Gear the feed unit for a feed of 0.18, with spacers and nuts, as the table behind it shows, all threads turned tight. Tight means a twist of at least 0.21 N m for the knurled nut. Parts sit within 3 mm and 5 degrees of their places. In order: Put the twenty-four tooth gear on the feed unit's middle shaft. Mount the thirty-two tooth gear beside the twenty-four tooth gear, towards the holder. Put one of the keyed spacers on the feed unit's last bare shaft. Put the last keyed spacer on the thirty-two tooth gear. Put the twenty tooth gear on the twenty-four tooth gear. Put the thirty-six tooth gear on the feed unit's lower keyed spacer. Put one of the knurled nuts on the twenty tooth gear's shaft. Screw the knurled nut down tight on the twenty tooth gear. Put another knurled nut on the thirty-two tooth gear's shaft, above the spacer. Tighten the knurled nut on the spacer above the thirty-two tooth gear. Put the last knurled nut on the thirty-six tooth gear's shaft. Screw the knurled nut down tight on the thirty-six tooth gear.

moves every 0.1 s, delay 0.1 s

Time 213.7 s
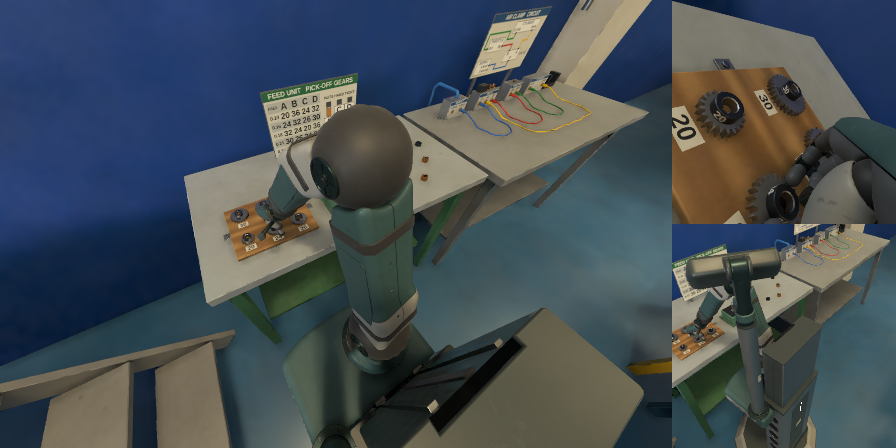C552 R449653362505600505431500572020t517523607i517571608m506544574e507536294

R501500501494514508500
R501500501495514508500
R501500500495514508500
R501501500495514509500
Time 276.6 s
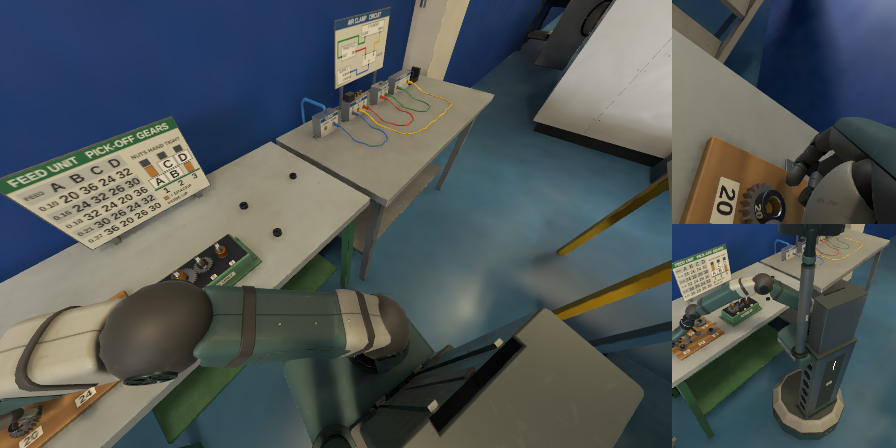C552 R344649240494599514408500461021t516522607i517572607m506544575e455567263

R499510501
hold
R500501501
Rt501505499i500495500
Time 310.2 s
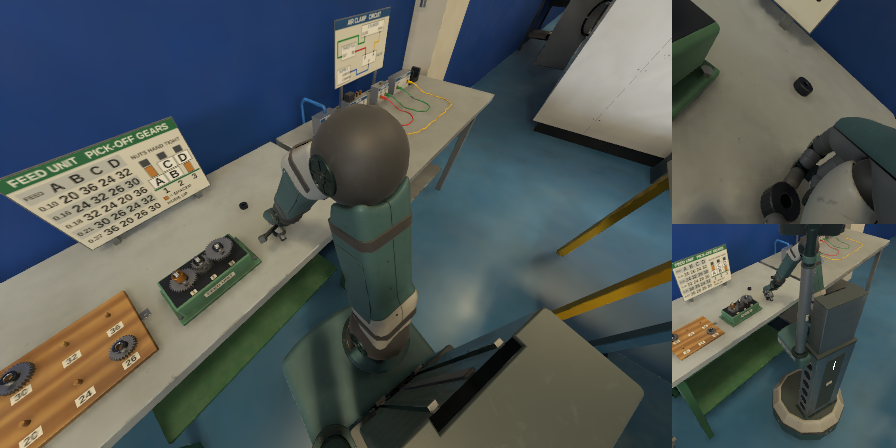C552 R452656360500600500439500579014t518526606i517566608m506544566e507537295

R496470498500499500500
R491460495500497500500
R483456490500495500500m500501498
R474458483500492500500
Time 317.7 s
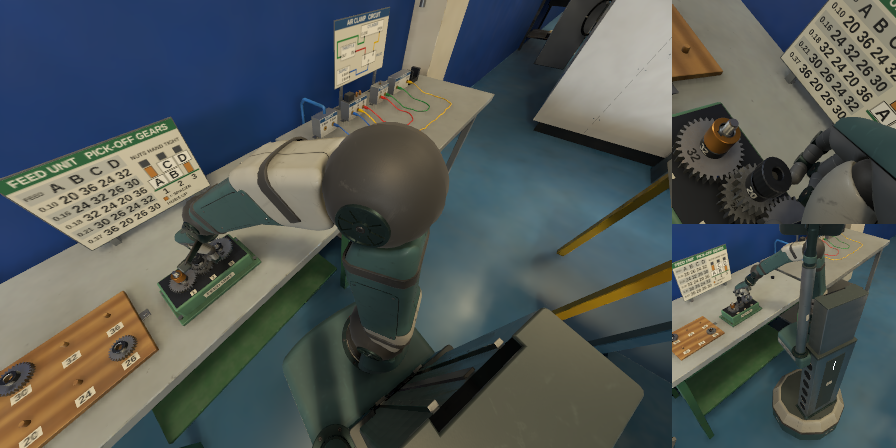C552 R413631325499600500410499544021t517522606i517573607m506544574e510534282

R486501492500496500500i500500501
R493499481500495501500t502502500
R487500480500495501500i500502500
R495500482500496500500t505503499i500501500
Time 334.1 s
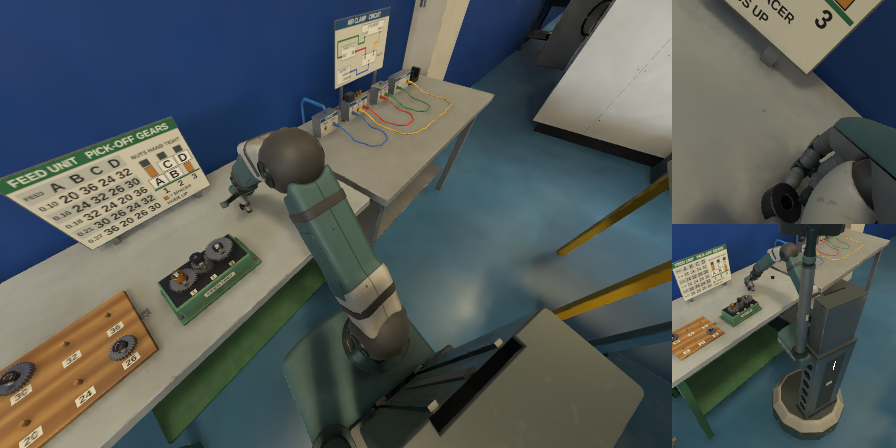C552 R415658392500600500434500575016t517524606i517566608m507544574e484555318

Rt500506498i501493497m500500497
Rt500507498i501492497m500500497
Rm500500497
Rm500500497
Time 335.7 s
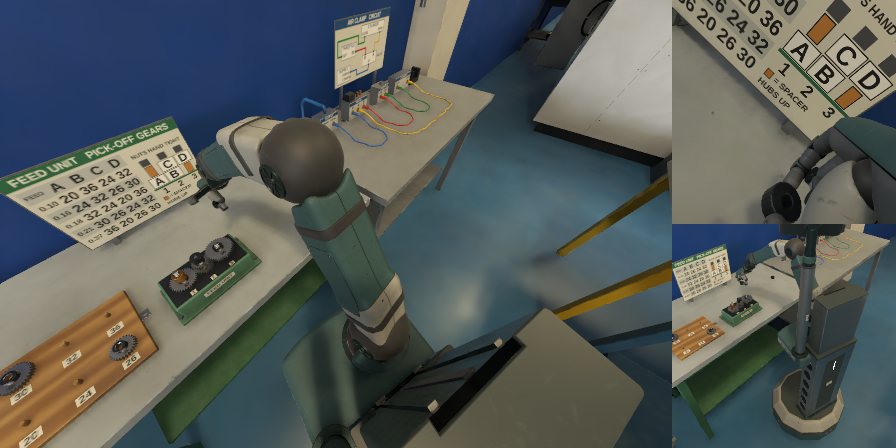C552 R406633369500600501424499564015t517526607i517566608m507545563e491543303

R487484448499491500500
R489485448500490500500
R491486447500490500500
R494488446499490500500
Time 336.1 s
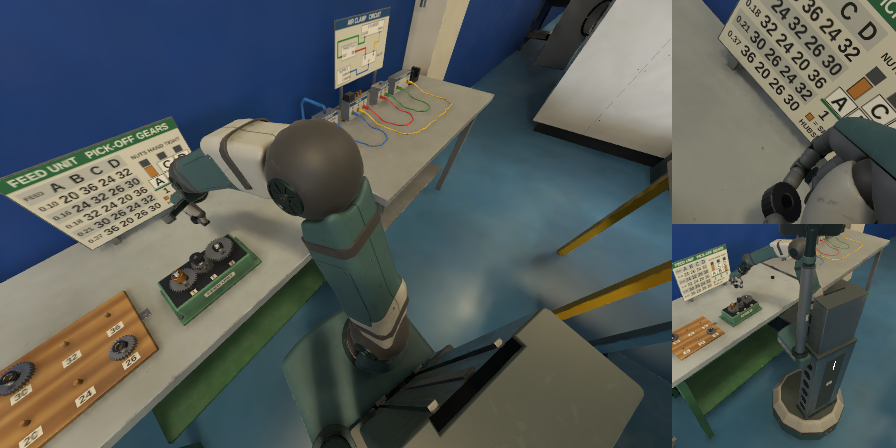C552 R401626348500600501415499553015t517526607i517566608m507545563e496539293

R496492445499490500500
R498495445499490500500
R500498446499490500500
R502502450499490500500
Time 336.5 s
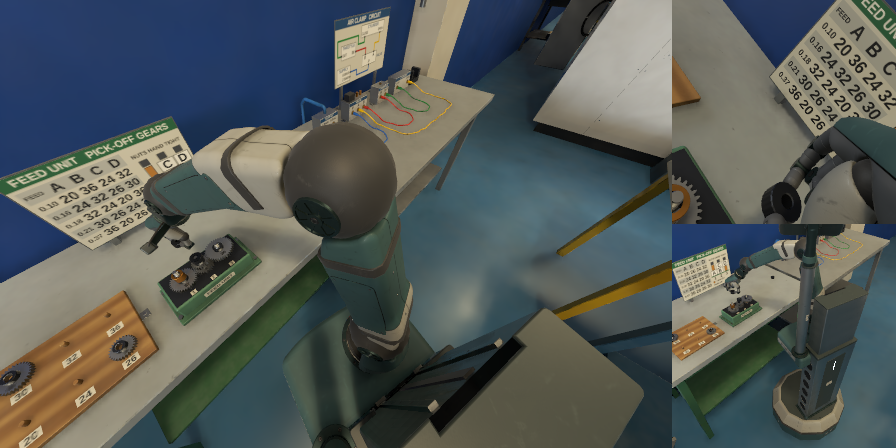C552 R400623325500600501408499540014t517526607i517566608m507545563e502536285

R502507460500492500500
R501511474499495500500
R501511486
hold
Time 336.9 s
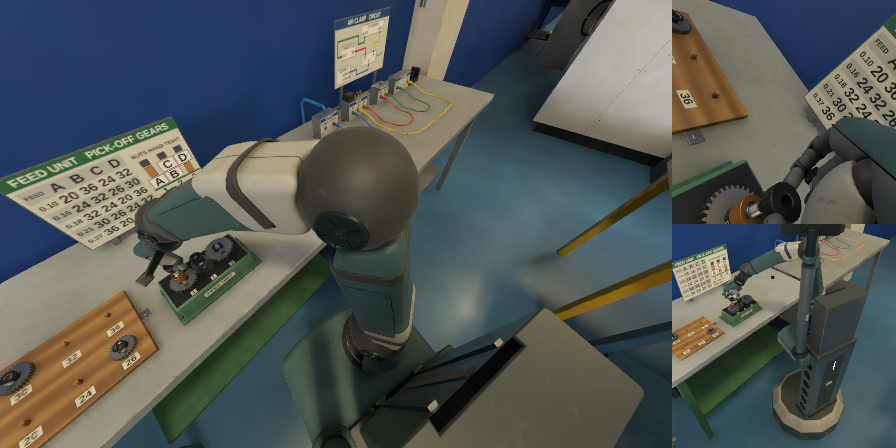C552 R401627311500600500405500531014t517526607i517566608m507545563e505535281

R500501498
hold
hold
R499501500
R499503500500499500500
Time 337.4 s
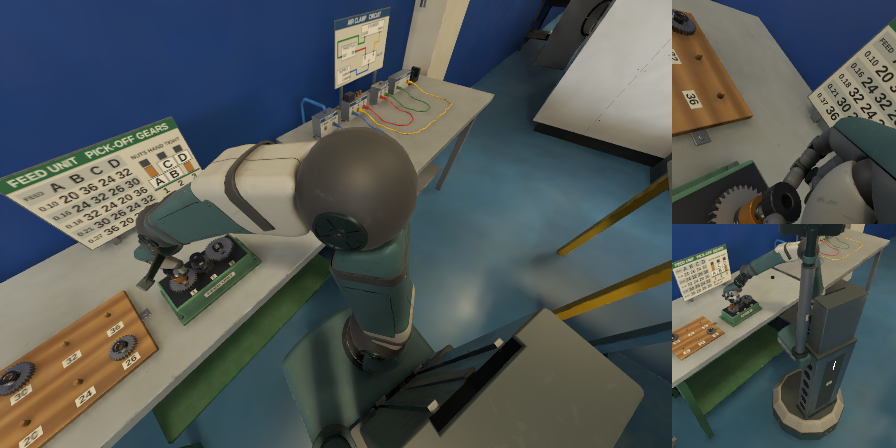C552 R401627310500600500405500531014t517526607i517566608m507545563e505535281

R498504500
R498505500
R499505500500500500500
R500506500
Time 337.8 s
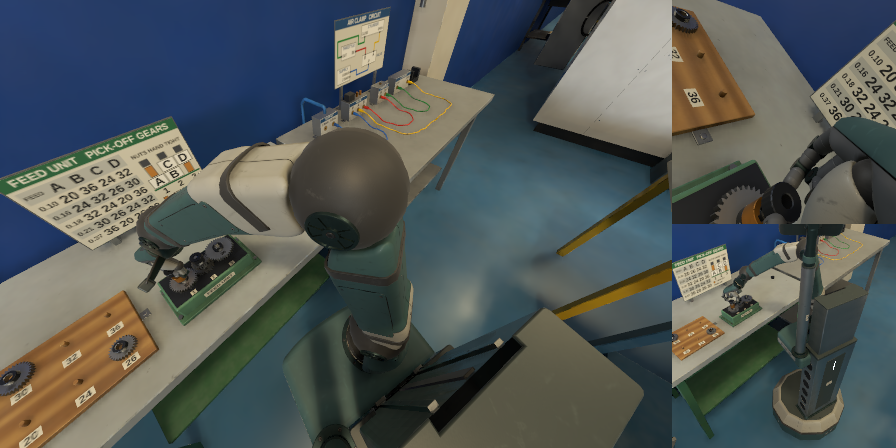C552 R400629310500600500405500530014t517526607i517566608m507545563e504535282

R500506500
R499507500
R500500500
hold
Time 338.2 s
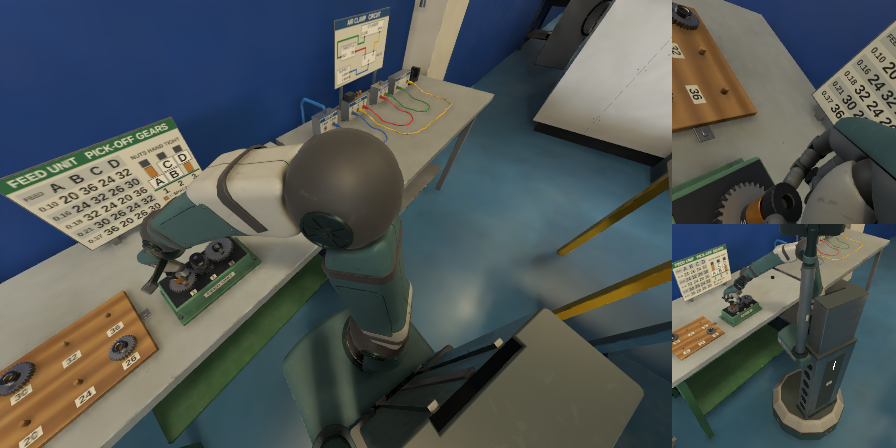C552 R400631310500600500405500530015t517526606i517566608m507545563e502536282

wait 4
Rt500506498
Rt500503499i501497499
R499499500t500499500i500501500
Rt500497500i500503500
Rt499495501i499505500
hold
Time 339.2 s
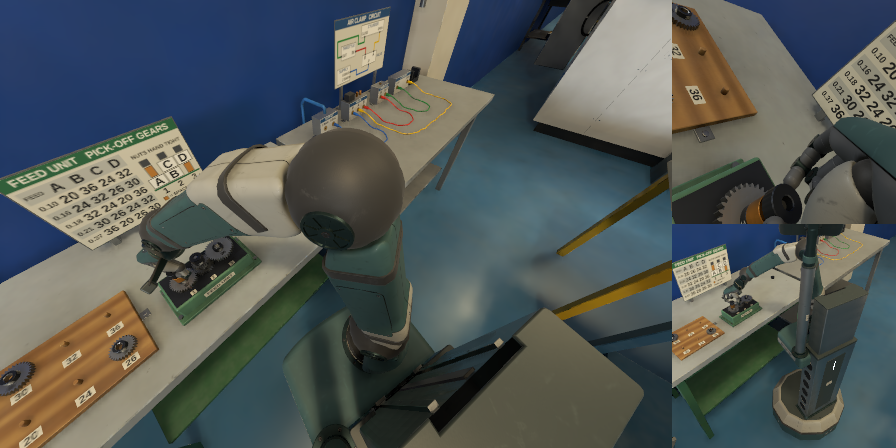C552 R400631310500600500405500530018t517524607i517568608m507545563e503535282

Rt500497500
Rt500500499i500502500m500499505
Ri500501500m500498507
Rm500498508
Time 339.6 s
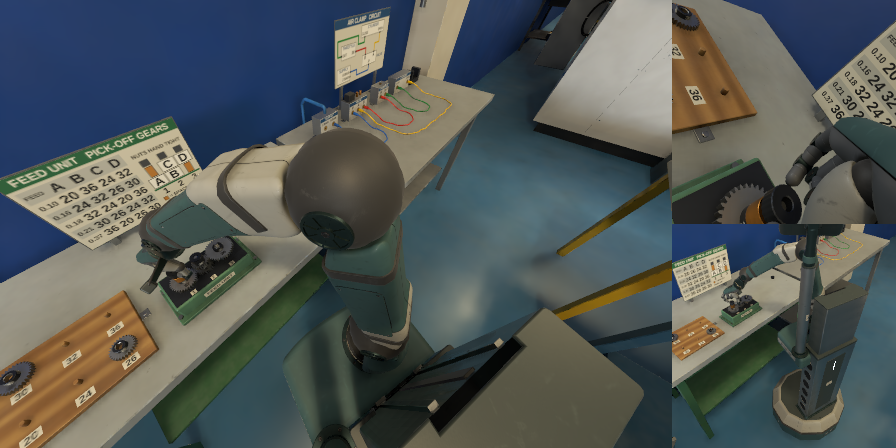C552 R400631310500600500405500530022t516521607i517572608m507544566e503535282

Rm500500506
R501500494500499500500m500501504
R502501485500497500500
R505502490
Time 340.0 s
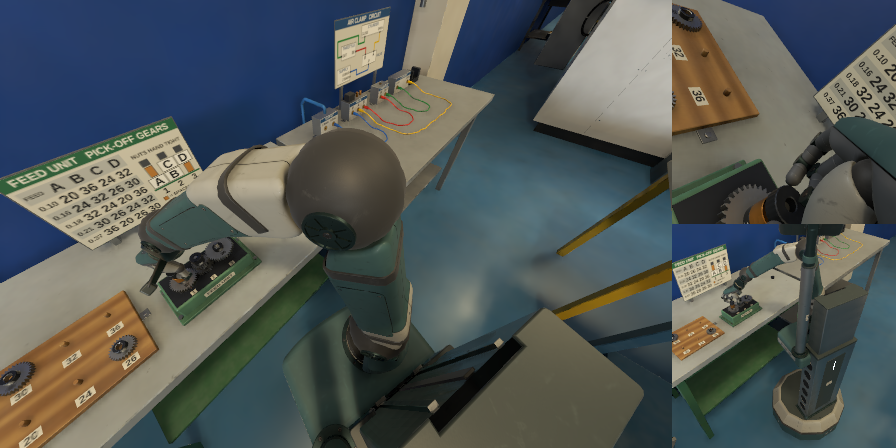C552 R401631309500600500404500529022t516521607i517572608m507544573e503535282

R510501505500501500500m500500501
R513500515500504500500
R515500518500505500500
R501501518500504499500i500494499
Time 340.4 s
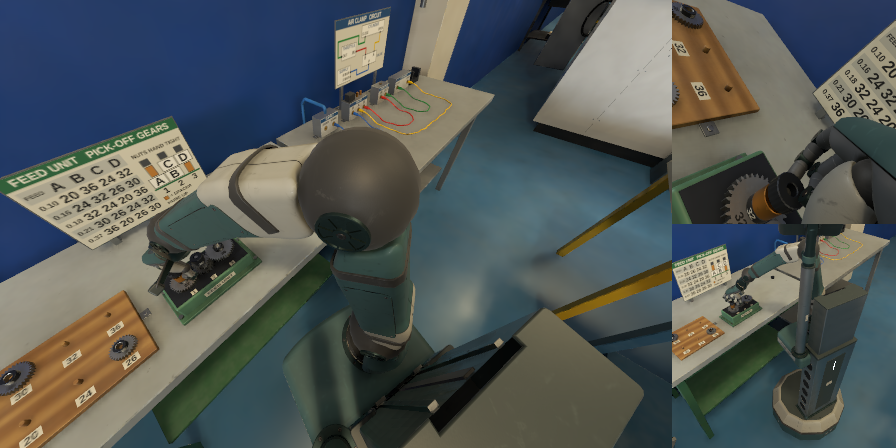C552 R404631311500600501405500531025t516521607i516578609m507544574e506535281

R479501515i500493498
R474501504500499500500
R488501489500497500500i500500499
R494499480500496501500i500501500
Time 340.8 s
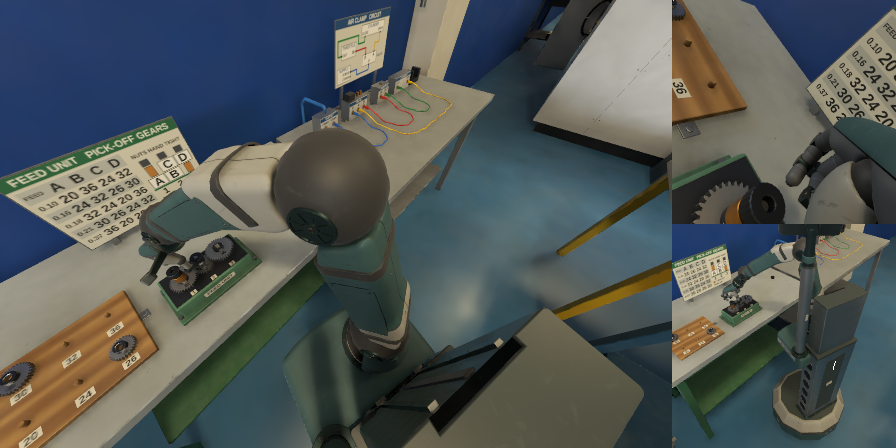C552 R399631314501600500405501532024t512518607i517571607m507544574e500536283

R489500479500495501500t507504499
R499500483
R521501487t503505498
R527499497500501500500t500502499
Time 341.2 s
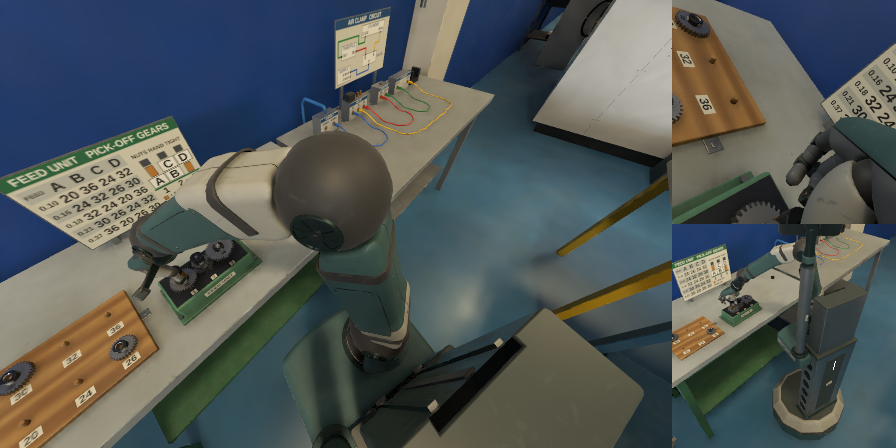C552 R399632306500600500404500527022t518521607i517572607m507544574e501536282

R513499511500503500500t499500500
R505501521500505499500t498499500
R511501524499506499500
R502501520500504500500i499494499
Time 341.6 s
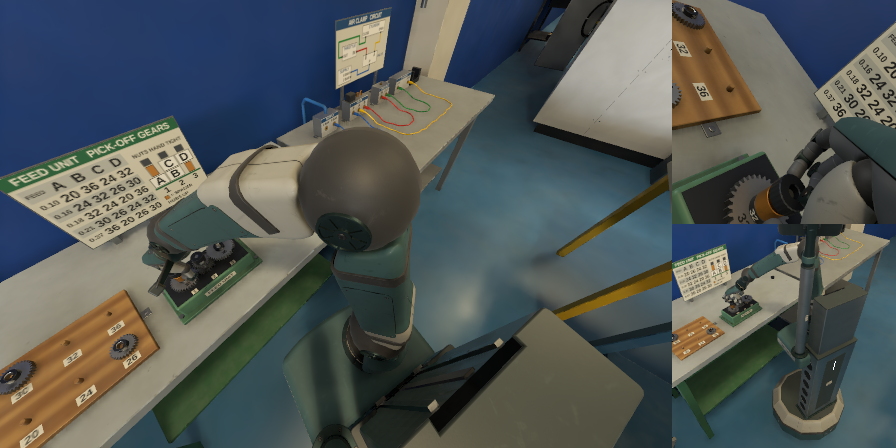C552 R405631311500600500405500531024t517522606i517578608m507544574e506535281

R479501516500502500500i500493499
R474501504500499500500
R488501489500497500500i500500501
R494499479500495501500i500501500
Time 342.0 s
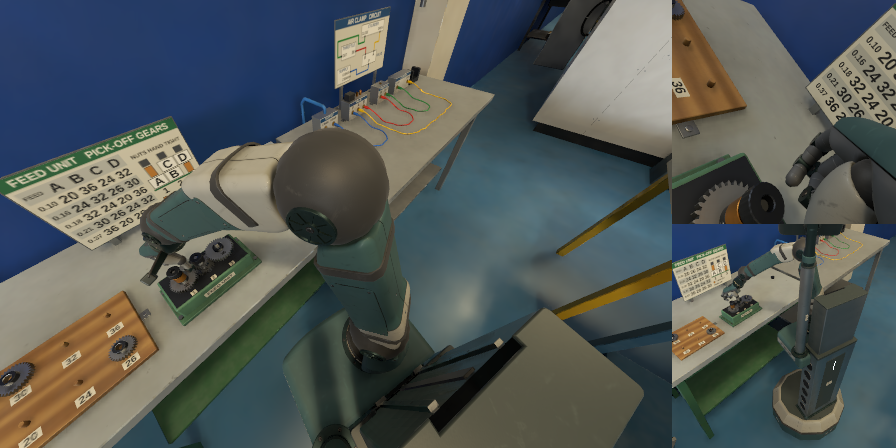C552 R399632314501600500405501532023t512519607i517571607m507544574e500536283

R488500478500495500500t507503499i500501500
R499500483500496500500t506504499
R521501487t503504498
R527499497500501501500t501501499
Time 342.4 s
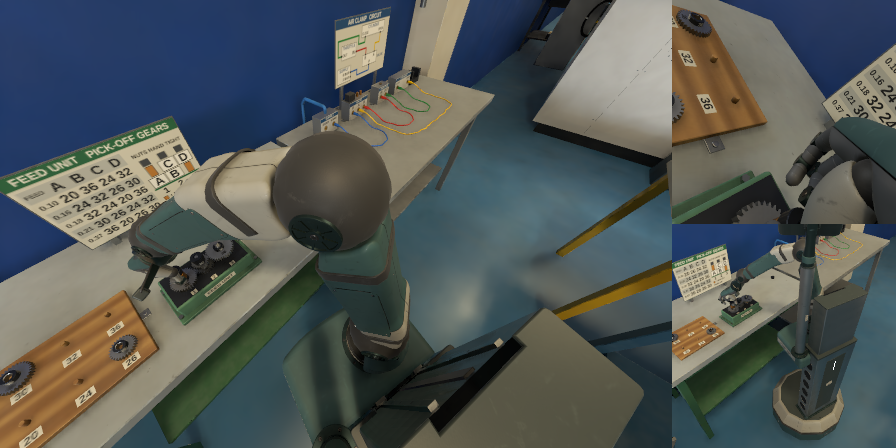C552 R399632306501600500403501526021t518522606i517572607m507544574e501536282

R513499512500504500500t499500500
R505501521500505499500
R512501525499506499500
R502501521499505500500t499499500i499495499
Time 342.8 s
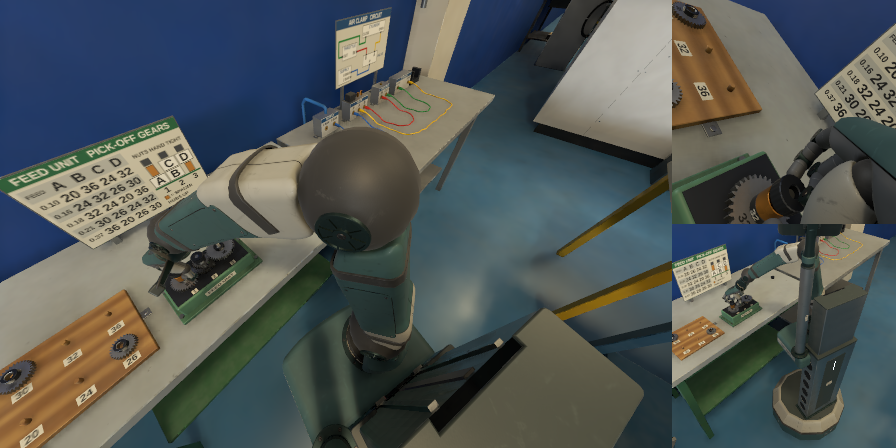C552 R405631311500600501405500531024t517522606i517578608m507544574e506535281

R479501515500502500500i500493499
R473501503500499500500
R488501488500496500500i500499500
R494499480500495501500i500501500
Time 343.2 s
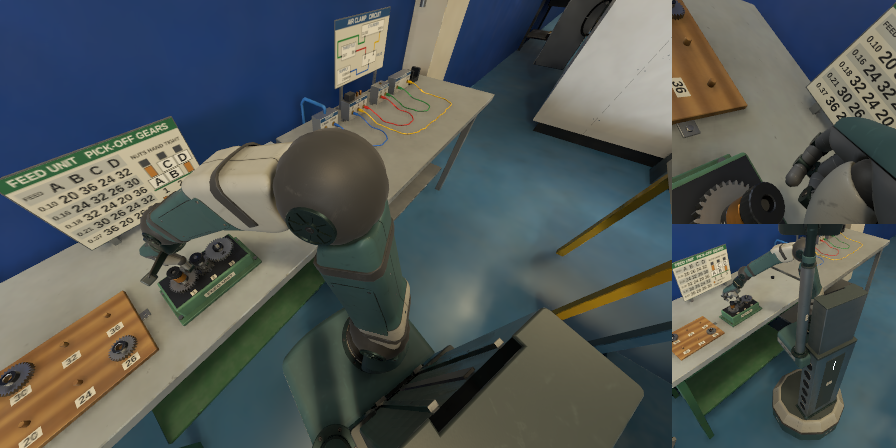C552 R399632314501600500405501532024t512519607i517571607m507544574e500536283

R488500479500495501500t506503499
R499500483t505504499
R521501487500499500500t503505498
R527499497500501500500t500502499
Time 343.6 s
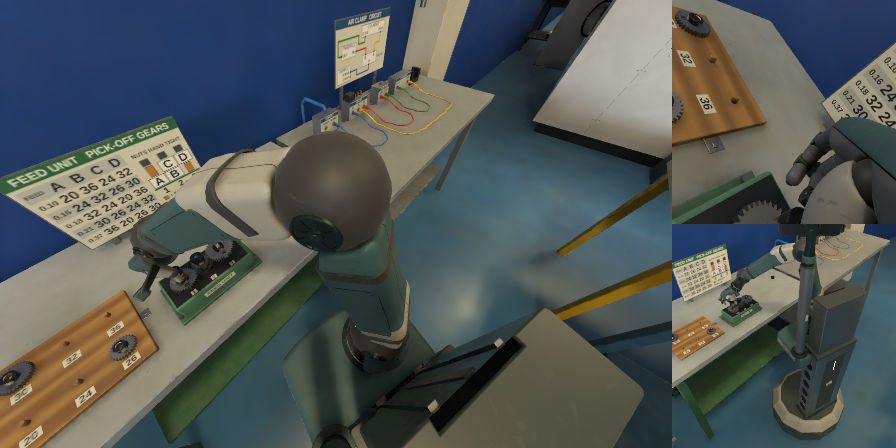C552 R399632306500600500404500527022t518521606i517572607m507544574e501536282

R513499512500503500500t499500500
R505501521500505499500
R511501524499506499500t499499501
R502501520t499499500i499495499
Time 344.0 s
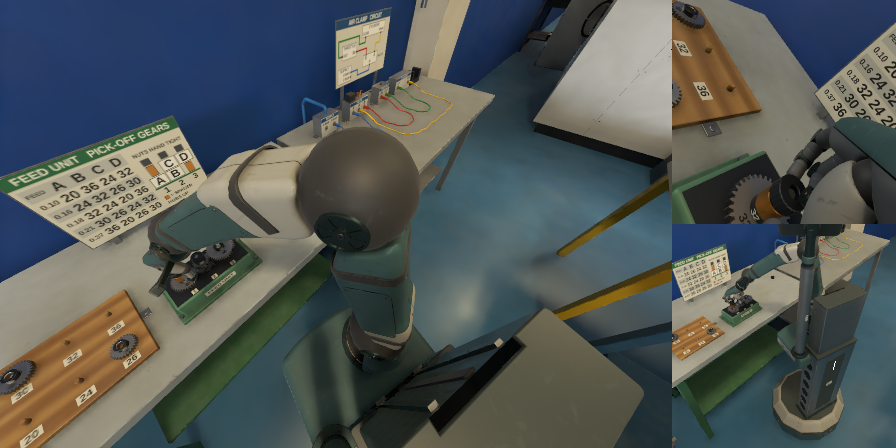C552 R404632311500600500405500531024t517522606i517578608m507544574e506535281

R479501516500502500500i500493499
R474501504500499500500
R488501489500497500500i500499500
R494499479500495501500i500501500
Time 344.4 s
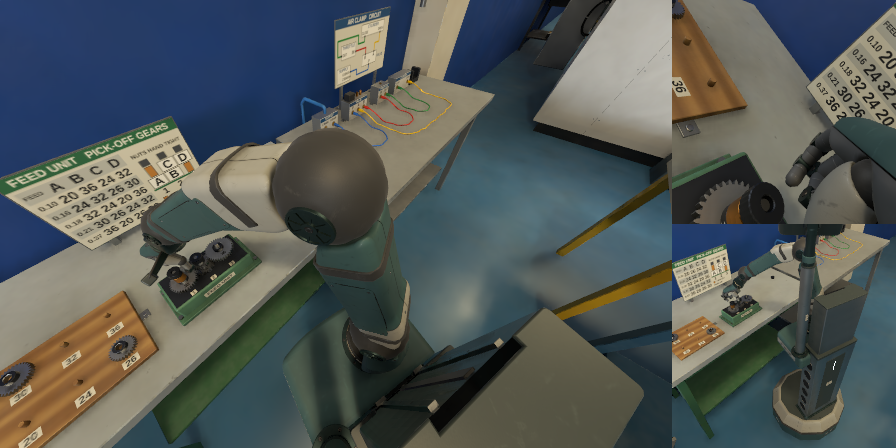C552 R399632314501600500405501532023t512519607i517571607m507544574e500536283

R488500478500495501500t507503499
R499500483500496500500
R521500487t503505498
R527499497500501500500t500501499
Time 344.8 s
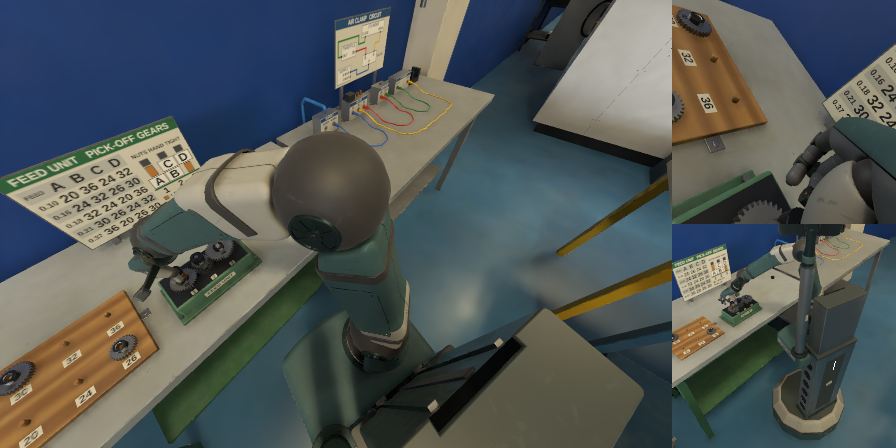C552 R399632306501600500403501526022t518521606i517572607m507544574e501536282

R513499512500504500500t499500500
R505502521500505500500
R511502524499506500500t499499501
R502501521499505500500i499495500
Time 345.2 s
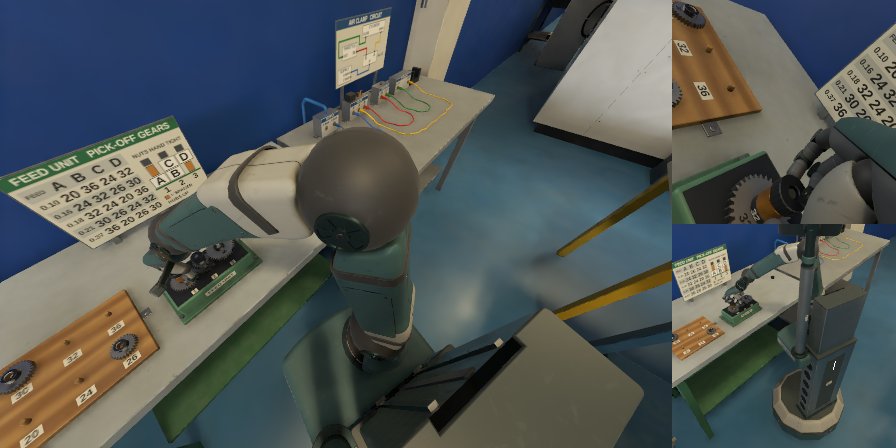C552 R404632311500600501405499531024t517522606i517578608m507544574e506535281

R479501516500502499500i500493499
R474501503500498499500
R488501488500496500500i500500499
R494499479500496501500i500501500
